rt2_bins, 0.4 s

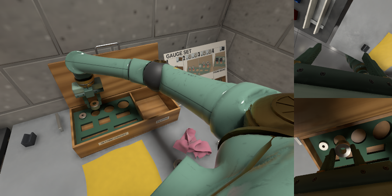R 595 -168 139, 0 1 -100, -33 -94 -1, 40. L 378 300 280, -1 0 -100, 0 -100 0, 110. Base. Head -42 45. Camera 110 -54 608, 52 -47 -71, -67 -74 0

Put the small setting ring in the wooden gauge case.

0 133 135 111 128 129 128 254 128 128 128 128 128 128 0 128 128 128 128 128
